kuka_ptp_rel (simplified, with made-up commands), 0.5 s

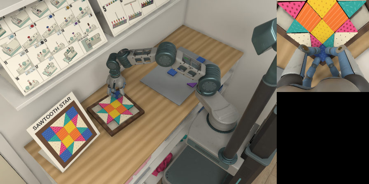R joints 24 -53 55 62 0 63 38, 655 179 49, 0 0 -100, 99 -15 0, 29, tips 0 -24 158, 23 0 158, 0 25 158, -25 0 158. Torso joints 531. Base. Camera -102 852 1229, 43 -49 -76, -76 -65 -1

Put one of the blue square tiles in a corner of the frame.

GRIP(36.5)
SET_thumb({thumb_x 0.0, thumb_y -6.7, thumb_z 1.4})
SET_index({index_x 10.1, index_y 0.0, index_z 2.3})
SET_middle({middle_x 0.0, middle_y 8.1, middle_z 2.1})
SET_ring({ring_x -7.1, ring_y 0.0, ring_z 2.2})
